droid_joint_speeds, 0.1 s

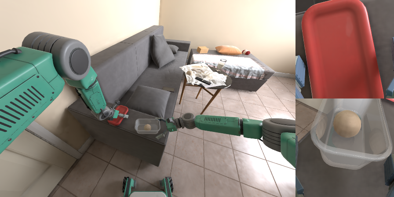R joints 57 36 81 85 -26 -28 74, 460 -54 22, 1 90 -43, 100 -2 0, 116. L joints 104 -11 -6 96 152 -31 21, 577 212 20, 53 -20 -82, -35 -94 0, 116. Torso joints 238. Base. Head 0 44. Camera 126 -1 625, 72 0 -70, 0 -100 0

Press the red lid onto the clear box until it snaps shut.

[0.00, 0.00, 0.00, 0.00, 0.00, 0.00, 0.00, 0.00, 0.00, 0.00, 0.00, 0.00, 0.00, 0.00, 0.00, 0.00, 0.000, 0.000, 0.000, 0.00, 0.00, 0.00]
